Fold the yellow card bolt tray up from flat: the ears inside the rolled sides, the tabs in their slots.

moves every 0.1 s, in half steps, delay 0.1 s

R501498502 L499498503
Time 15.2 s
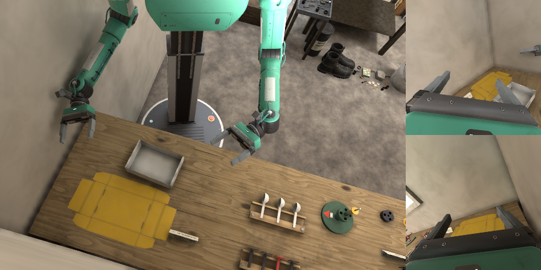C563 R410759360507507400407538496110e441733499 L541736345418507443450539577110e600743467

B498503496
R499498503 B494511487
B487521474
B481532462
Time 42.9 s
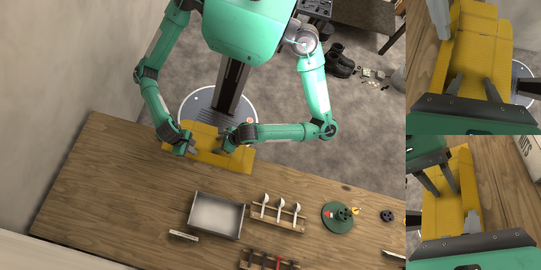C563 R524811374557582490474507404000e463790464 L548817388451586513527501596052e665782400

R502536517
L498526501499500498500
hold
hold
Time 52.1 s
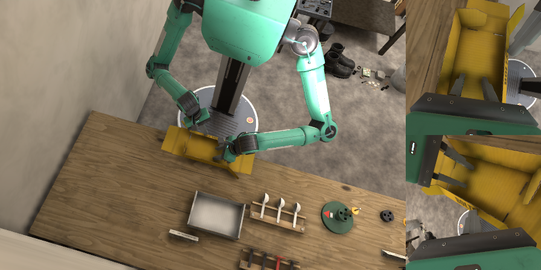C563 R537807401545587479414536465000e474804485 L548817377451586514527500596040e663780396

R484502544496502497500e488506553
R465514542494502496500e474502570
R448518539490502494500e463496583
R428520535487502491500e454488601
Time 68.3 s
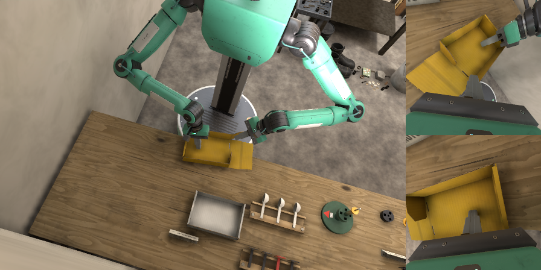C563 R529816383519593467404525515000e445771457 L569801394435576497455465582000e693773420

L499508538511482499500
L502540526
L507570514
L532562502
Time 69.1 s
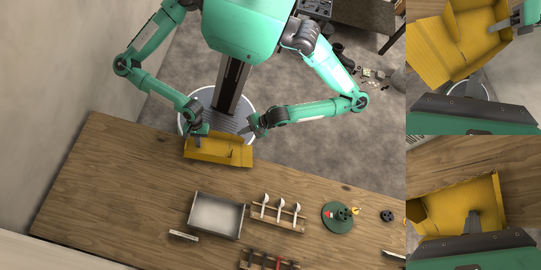C563 R528815384519592466404526515000e444772458 L576811399433574496450459576000e702767427

R502502495500500500510 L499500498500500500500
R502502495497500499505
hold
L499496503500500500500
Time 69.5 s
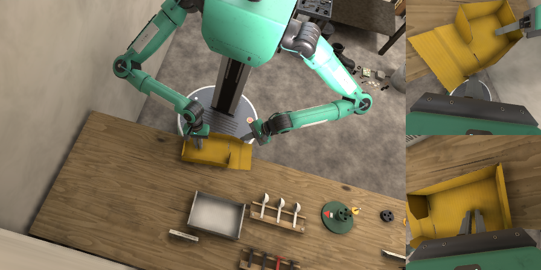C563 R529816383519593467404525515000e444771458 L578813396434575496449459575000e702767428

hold
hold
R501504502
R501508502 L497500504500496500500
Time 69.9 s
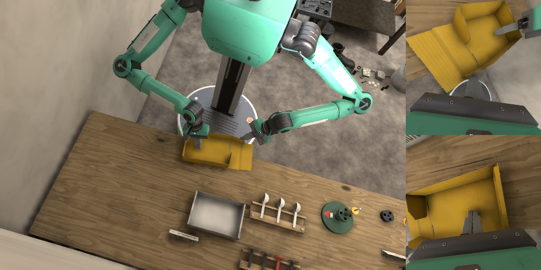C563 R529816383519592467404525515000e444771458 L578813396434575496449459575000e702767427

R501518502 L488504508501484497500
R501528502 L481506503500476496500
R501530502 L481504474500482496500
L476500447
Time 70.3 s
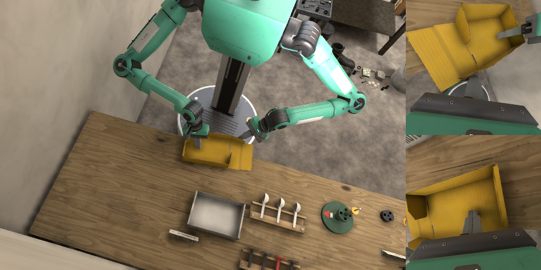C563 R528816383519592465404525515000e444772458 L575814395437577488439460568000e697774430

L462496450500498500500
L454494469
L469494486
hold
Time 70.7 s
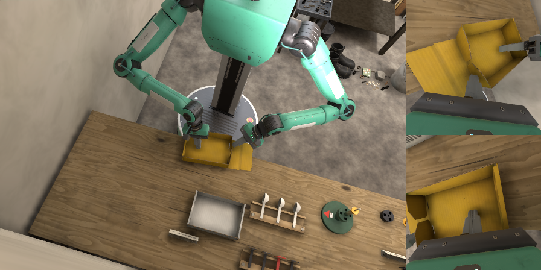C563 R528816383519592466404525515000e444772458 L568813387437577488438460568000e689781425

hold
hold
hold
L498500501
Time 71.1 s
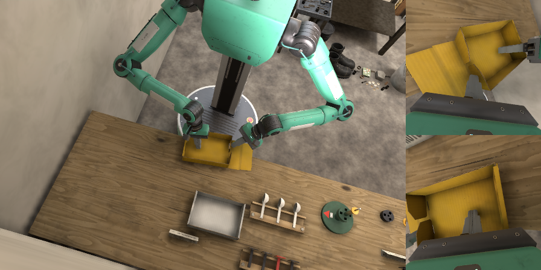C563 R528816383519592466404525515000e444772458 L568813387437577488438460568000e689781425

L497500499
L497500499
hold
hold
L470500499
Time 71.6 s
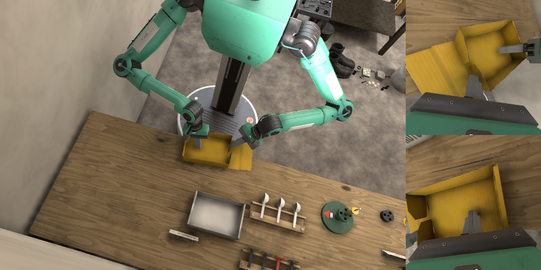C563 R528816383519592466404525515000e444772458 L567813387437577488438460568000e688782425

L445500502
L445504520
L462506536
L481506529
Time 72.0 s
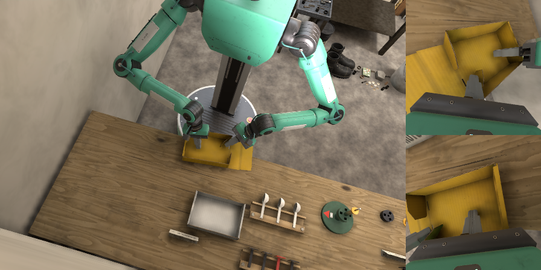C563 R528816383519592466404525515000e444772458 L558813390437577488438460568000e678790425

L497500508502498499500
L517482480510488497500e508488485
L536462460516478497500
L551450464521472497500
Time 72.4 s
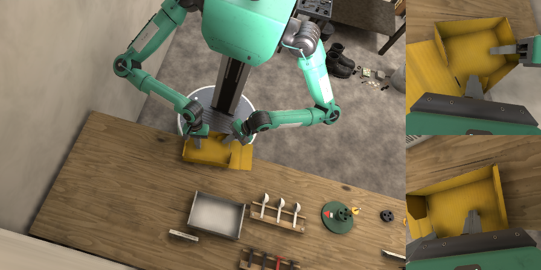C563 R528816383519592466404525515000e444772458 L559811389439578487434458562000e679788423

L559452480522472496500
L572468487522472496500
L581488489520472495500
L585502492518478496500
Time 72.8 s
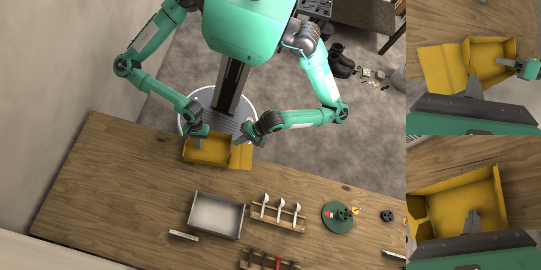C563 R528816383519592466404525515000e444772458 L573803384444582488422452540000e689780424

L581510492512484497500
L574520493510488497500
L570528497508490498500
L564536500505494497500
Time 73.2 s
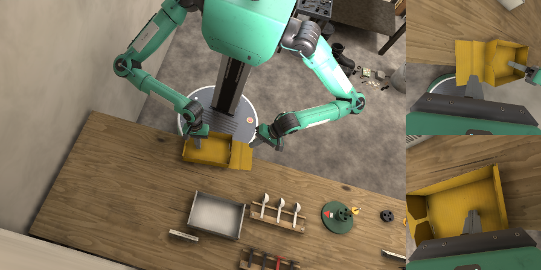C563 R528816383519592466404525515000e444772458 L590806383447584489417451526000e703768432

L555538502502496499500
L531526500
L511510499
hold
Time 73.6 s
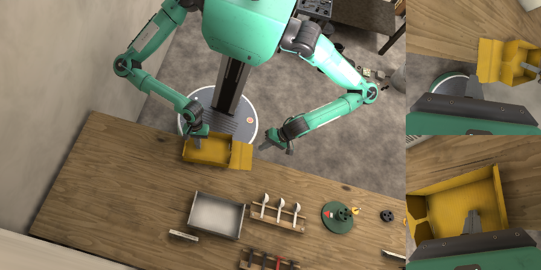C563 R528816383519592466404525515000e444772458 L600812384447584489416451523000e708762436

hold
hold
hold
L486536503501498497500
L470574503
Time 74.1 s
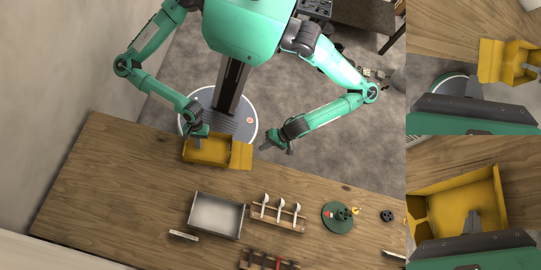C563 R528816383519592466404525515000e444772458 L599813383448585489416451523000e707765437

L464584504501498497500
L467570505500500496500
L471538505500500496500
L477506503498498496500
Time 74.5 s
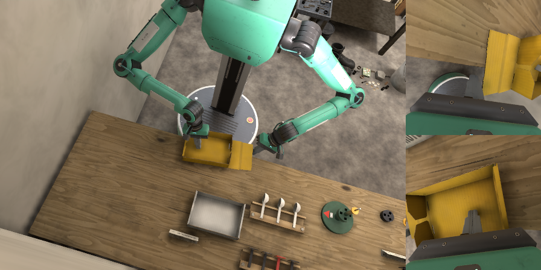C563 R528816383519592466404525515000e444772458 L592829385450586489414453522000e698778439

L479484502500498496500
L473476504504500494500
L461480508505500488500
L458488505506498481500
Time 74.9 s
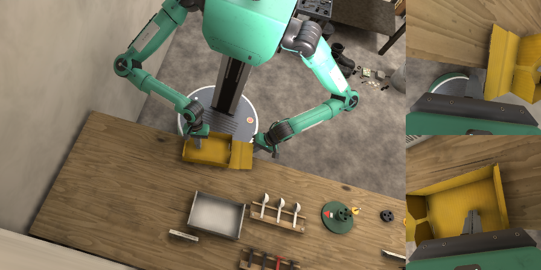C563 R529816383519592466404525515000e444771458 L588826385454588490412456520000e692782435

L462492505506496477500
L467492505506496475500
L477484503498498487500
L485476501490500503500
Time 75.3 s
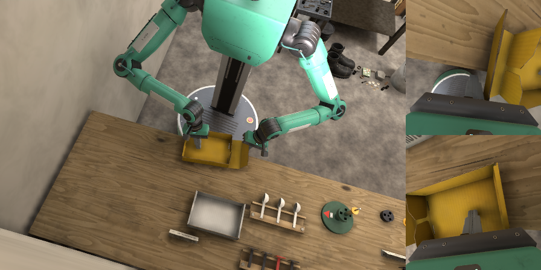C563 R528816383519592466404525515000e444772458 L580823386468594492406469517000e681789427

L488468499486502512500
L485462496486502512500
L477456485488500499500
L469456477493496486500
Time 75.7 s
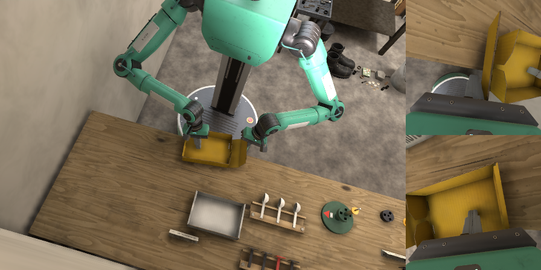C563 R528816383519592466404525515000e444772458 L577816385462591484408466520000e680789426

L463460485496494473500
L463458493495492467500e404508413
L469446491491490469500e415480395
L474434484489492474500e425460392
